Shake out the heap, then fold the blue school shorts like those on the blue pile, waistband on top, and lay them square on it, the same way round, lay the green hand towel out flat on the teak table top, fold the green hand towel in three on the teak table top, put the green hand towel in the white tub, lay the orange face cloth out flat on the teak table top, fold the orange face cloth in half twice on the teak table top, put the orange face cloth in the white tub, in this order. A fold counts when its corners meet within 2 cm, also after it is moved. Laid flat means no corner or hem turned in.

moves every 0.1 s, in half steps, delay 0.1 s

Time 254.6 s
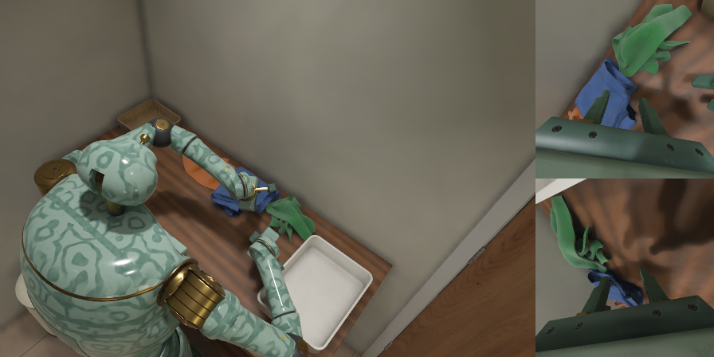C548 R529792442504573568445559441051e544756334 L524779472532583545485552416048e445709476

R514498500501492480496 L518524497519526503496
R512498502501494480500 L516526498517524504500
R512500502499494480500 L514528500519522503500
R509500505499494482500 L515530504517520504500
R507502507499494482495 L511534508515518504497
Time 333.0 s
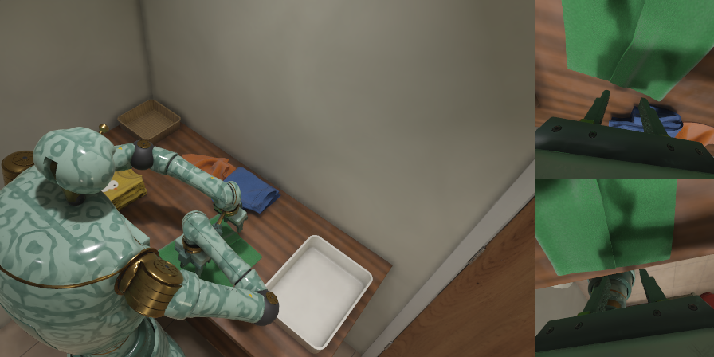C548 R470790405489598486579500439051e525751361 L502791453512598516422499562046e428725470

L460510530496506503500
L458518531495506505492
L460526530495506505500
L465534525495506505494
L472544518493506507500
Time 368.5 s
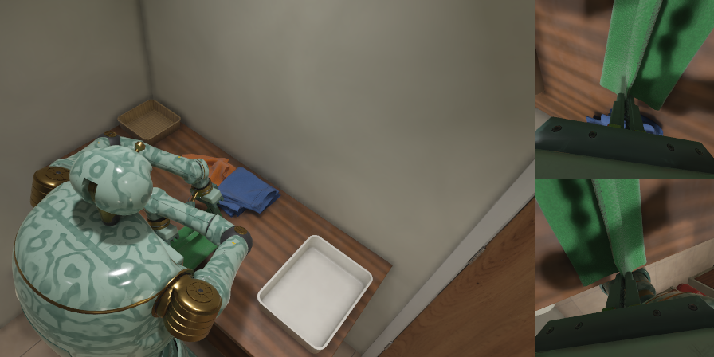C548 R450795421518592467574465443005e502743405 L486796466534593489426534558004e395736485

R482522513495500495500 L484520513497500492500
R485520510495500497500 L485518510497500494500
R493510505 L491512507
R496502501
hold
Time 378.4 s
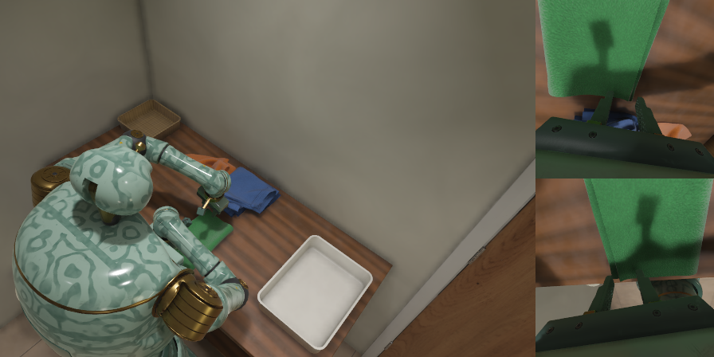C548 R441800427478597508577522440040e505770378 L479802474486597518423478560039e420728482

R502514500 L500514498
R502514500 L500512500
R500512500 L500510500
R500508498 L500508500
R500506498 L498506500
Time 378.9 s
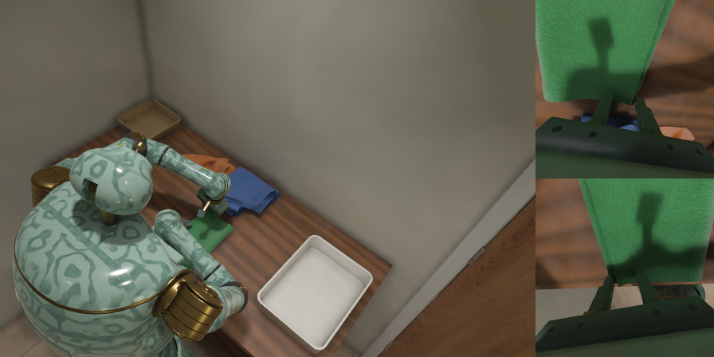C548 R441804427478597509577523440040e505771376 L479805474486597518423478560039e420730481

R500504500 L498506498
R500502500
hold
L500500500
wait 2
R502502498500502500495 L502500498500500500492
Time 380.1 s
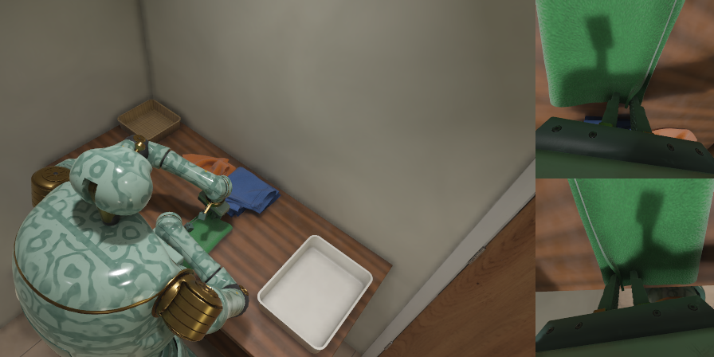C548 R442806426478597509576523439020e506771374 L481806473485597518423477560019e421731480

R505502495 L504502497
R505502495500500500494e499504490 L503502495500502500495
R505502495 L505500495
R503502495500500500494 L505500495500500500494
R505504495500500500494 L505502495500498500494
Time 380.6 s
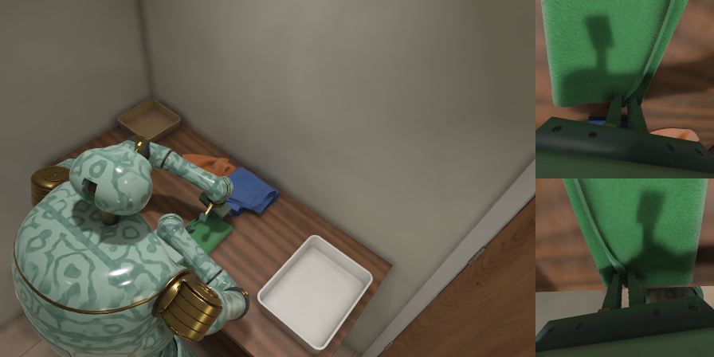C548 R444806425478597509576523439004e507772372 L482807472485597518424477560004e423731479

R505502495 L505502495500500500500
hold
R502502498 L502502498
hold
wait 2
R500496500495498497500 L500496500497500496500
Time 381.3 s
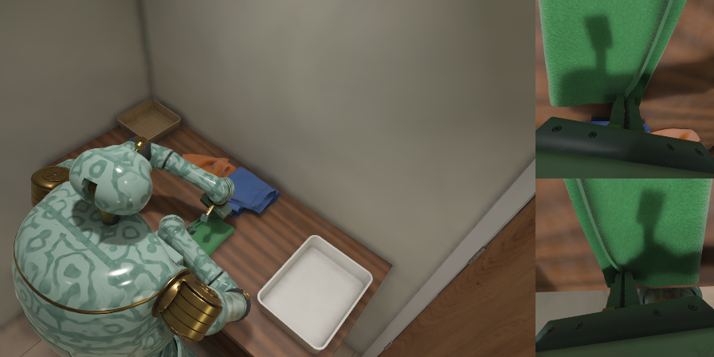C548 R444806424478597509576523439004e507772371 L482807471485597518424477560004e424731478

R500490500491496495500 L500490500495498493500
R498488502491498493500 L500488500492498489500
R496488503490500489500 L498488502490500487500
R494490503488500486500 L496490503490500485500
R493492505487500484500 L495492505487500484500
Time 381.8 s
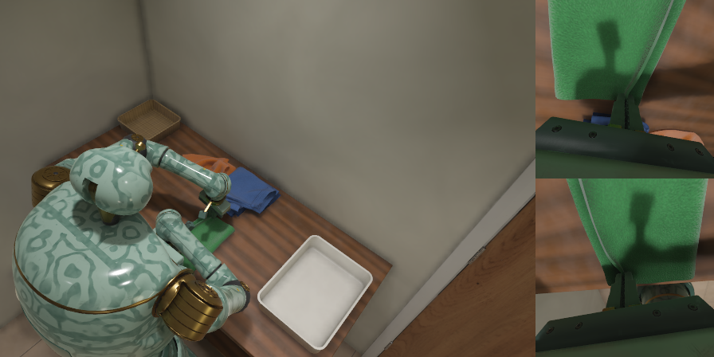C548 R444804425485599501578513439003e506768380 L482804472493599512422487561003e417731482

R491494507485500482500 L495496505485500480500
R491496507483500480500 L495498505483500478500
R491498507485500480500 L493500507485500480500
R493500505487500482500 L493500507487500482500
R494500503490500485500 L496500503490500485500
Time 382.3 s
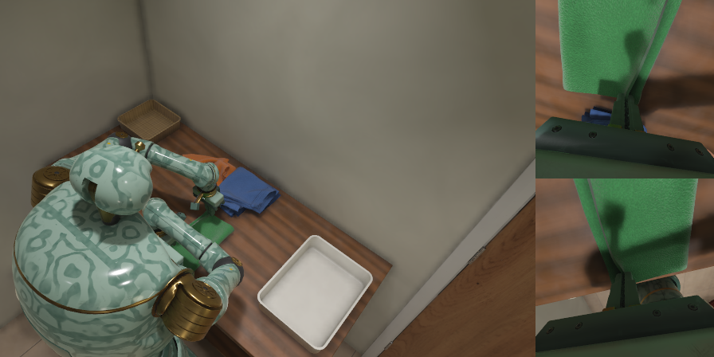C548 R442803427503599487578490439003e499759394 L481804473511599498422510561003e403734485

R496500503493500491500 L498500502493500491500
R498500500
L500500500500500498500
hold
hold
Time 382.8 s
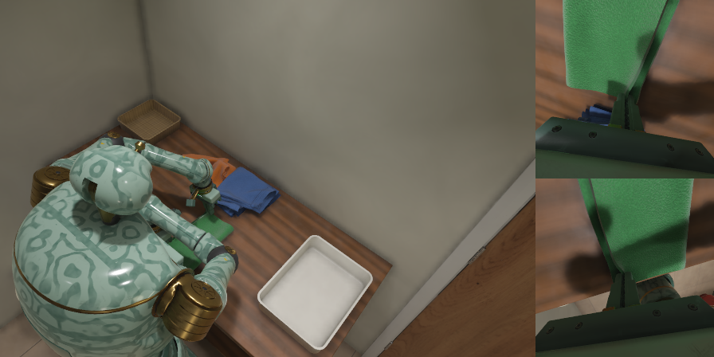C548 R442803427508598482578483439003e497757396 L480804474517598493422518561003e400735485

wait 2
R498500500
R496500501500500500511 L498500500500500502511
R494498503502500502500 L494498503501500504500
R493496505505500505519 L491496505503500506516
R491494507505500507500e494514489 L489494508505500507500
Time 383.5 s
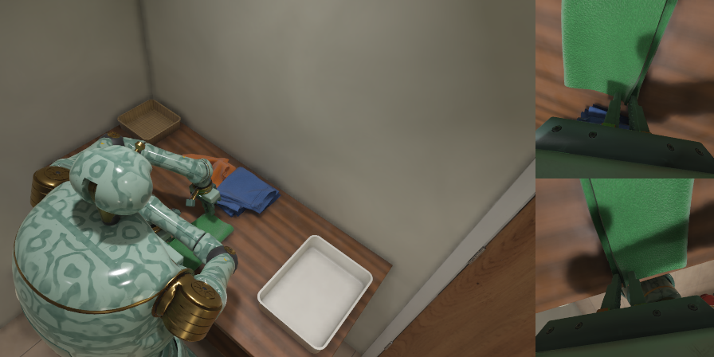C548 R441803428507598484578484439027e496757396 L480804475515599494422516561027e401734485

R489494508505500507508e493512491 L489494508507500507508
R487492508505500507500e495508495 L487490508507500507500
R489488508507500507504 L489486506505500507504
R493478505507500507500 L492478503505500509500
R496468501505500507504 L496470503505500509504
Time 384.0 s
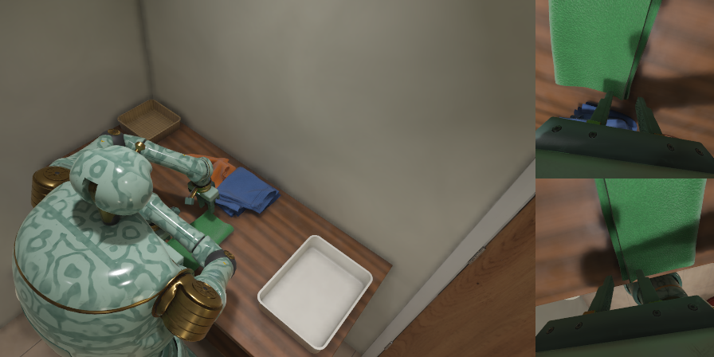C548 R438801430500599489579493439040e496759395 L477801477509600500421507561040e402731486

R502460498505500507500 L502462498505500507500
R504458497505500507500 L505458495505500507500
R503474495 L503472495
hold
R500500500500500500500
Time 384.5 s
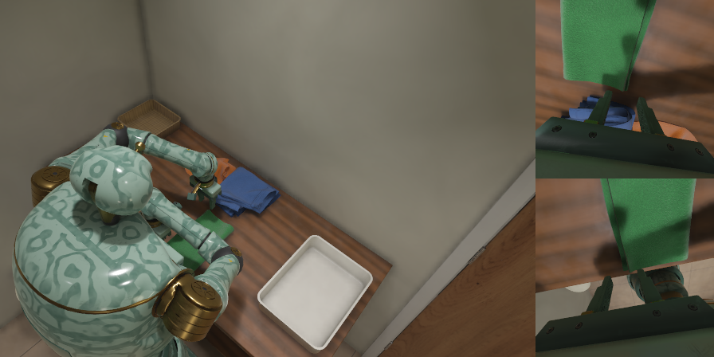C548 R438792429495600493579500438044e501756396 L477793476503600504421500561044e405726487

L500500500
hold
R502502498497500496500 L501502496499500496500
R506506497497500494503 L501506494497500494503
R508512497495500493500 L499510494495500493500
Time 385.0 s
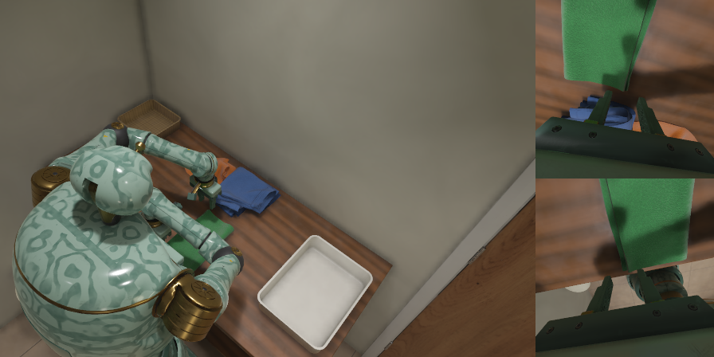C548 R439793429496600492579498438044e501755397 L477794476505600503421502561044e404727487

R510516497495500491500 L501514492493500491500
R510518497494500489500 L500520490492502489500
R508522497492500487500 L499522492492502489500
R504526497492500489500 L499526494492500489500
R502526498495500491500 L501528496495500491500
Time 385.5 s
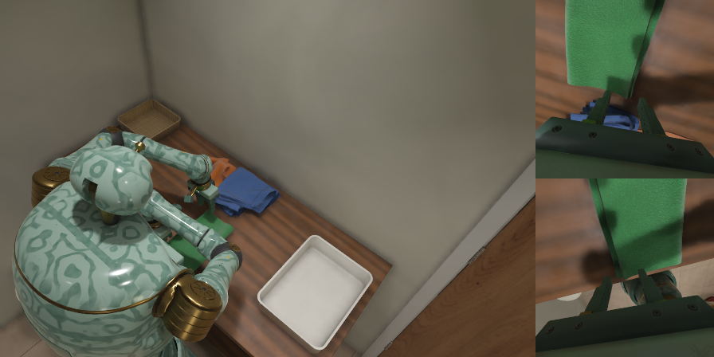C548 R441798429506599486578486439047e498754399 L477799474513599496422513562047e399732486

R502528498 L501530496497500494500
R502530498 L500530498
R502530498 L500530498
R500526498 L500524498
R500514500 L500514498
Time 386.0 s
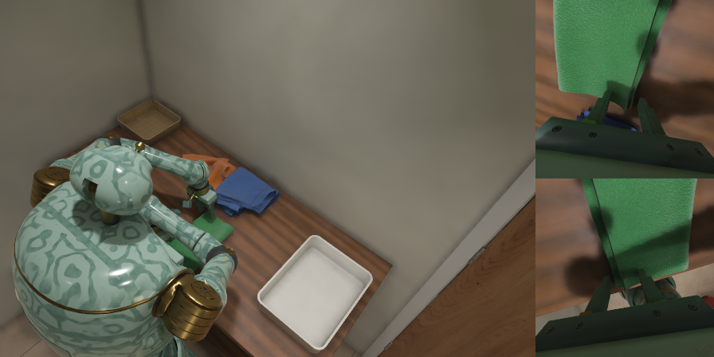C548 R441806428509598484577483439047e495758396 L478807473517598494423517561047e398737484

hold
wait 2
R500502498 L500502500
L500504500
R500502498 L500504498
R500502500500498500495 L502504498500500500495
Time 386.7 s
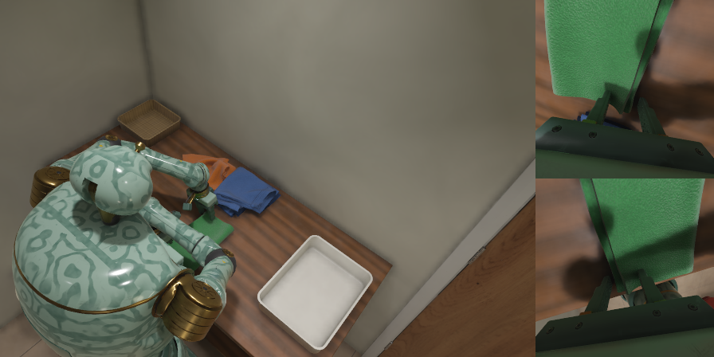C548 R441808428509598484577483439047e495759395 L478809473517598494423517561047e398738484

R502502498
R503502495500500500494 L504502497500500500494
R505502495 L505502495
R505500495500500500490 L505502495500500500490
R505502495500500500490 L503502495500500500490
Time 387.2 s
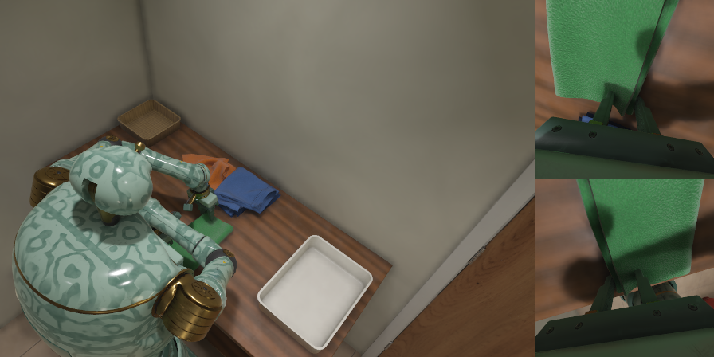C548 R442808428510598484578483440027e496759395 L479809472517598494423518561027e399738484

R505502495500500500496 L504504497500500500496
R505502495 L505504495
R505502495500500500493 L505502495500500502492
R505502495 L505502495
R505504495500502500494 L503504495500500500495
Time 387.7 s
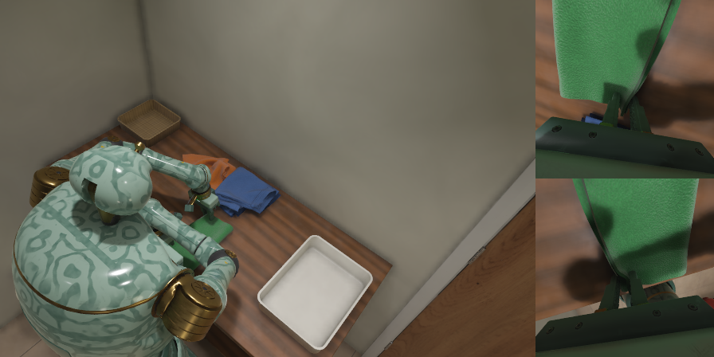C548 R443808427510598484578483440018e498759395 L480809472517598494423517561017e401738484

R505502495 L504504497
R506502497500500500493 L504504497500500500493
R504502497500500500494 L505504495500500500493
R503504495 L502506498
L500504498
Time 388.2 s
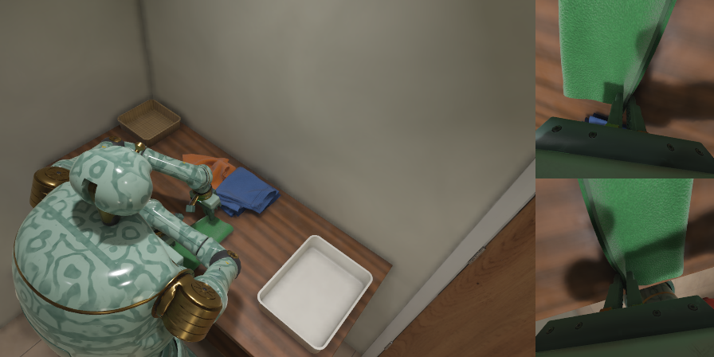C548 R444807426510598484578483439008e499759394 L481808471517598494423517561008e401738483

R502502498
hold
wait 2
R502490498498500502500 L502492498500498502500
R505476495499500504500 L503478495
R507466493501500504500 L507466493502500502500
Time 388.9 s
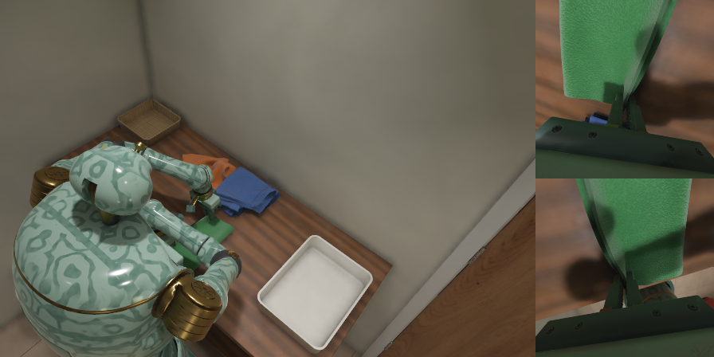C548 R445806426509598484578483439008e501757395 L481807471517598494422517561008e402737484

R509460491501500504500 L509460491505500503500
R513456490501500504500 L512456488505498503500
R516454487503500506500 L518456487505500503500
R520454485503500506500 L522454483505500505500
R521452481501500506500e540478498 L523452480505500505500
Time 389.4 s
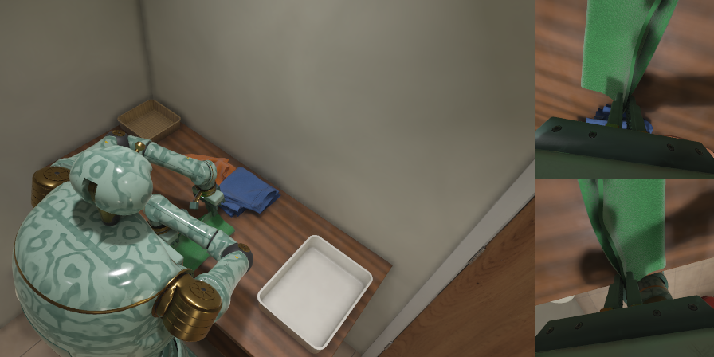C548 R448795423504599486578488439008e511750397 L485796468514599498422512561008e408730485

R525452478501500508500 L525450478505500505500
R529454477503500508500 L527452478507500507500
R529452477503500508500 L529452477507500507500
R525450480503500508500 L527452478507500505500
R522448483503500508500 L522450483505500505500
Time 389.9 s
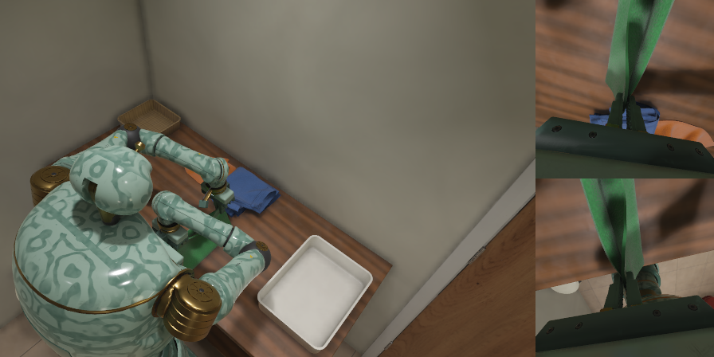C548 R456781417497599489579495439008e523743395 L492782462509600504421504561008e420720484

R516448485503500506500 L516446485505500505500
R511450490501500504500e521468505 L511448490505500503500
R505450495499500504500 L505450495
R502452498 L502452498502500500500
R500456498 L500456498
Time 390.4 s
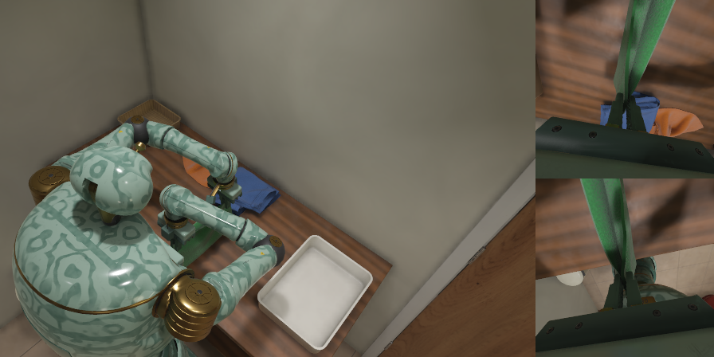C548 R459768414493599490579500439008e529733397 L496769459506600507421500561008e425710483

R500462498 L500462498502500500500
R500468500498500502500 L500468498
R500482500 L500482498
hold
hold
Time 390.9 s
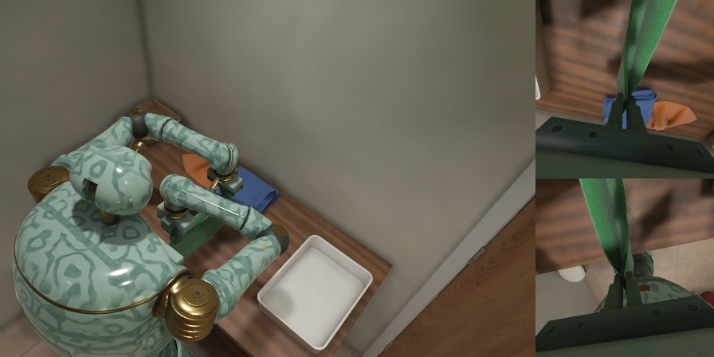C548 R460760414492599490579500439008e530727399 L496761459506599508421500561008e425705483

hold
hold
hold
hold
hold
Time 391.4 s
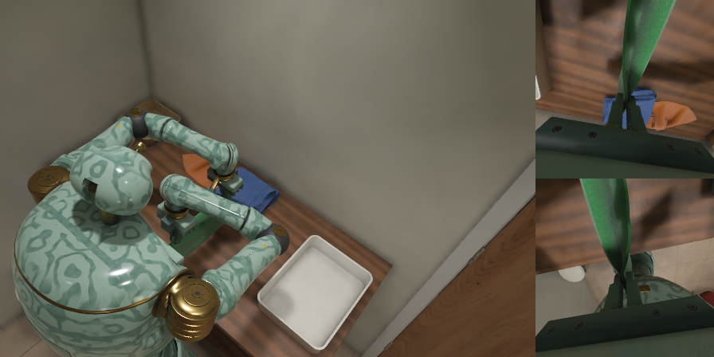C548 R460760414492599489579500439008e530727399 L496761459506599508421500561008e425706483

hold
hold
L500498500
hold
hold
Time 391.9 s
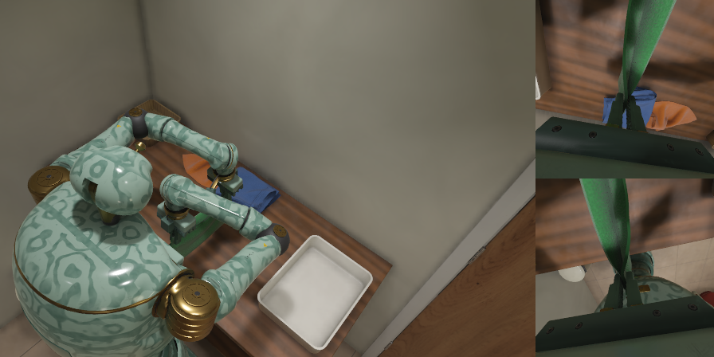C548 R460760414492599489579500439008e530727399 L496761459506599508421500561008e425705483

hold
hold
hold
hold
hold
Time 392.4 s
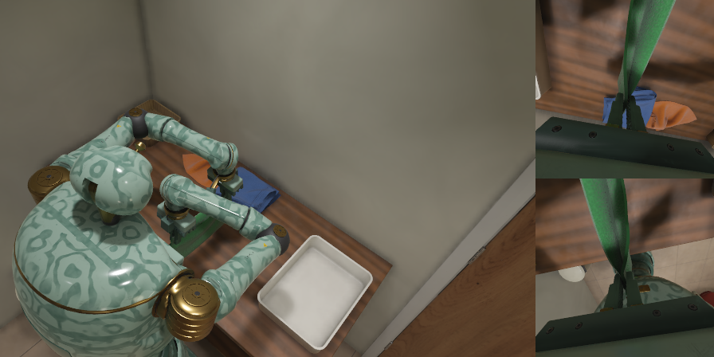C548 R460760414492599489579500439008e530727399 L496761459506599508421500561008e425705483

hold
hold
hold
hold
hold
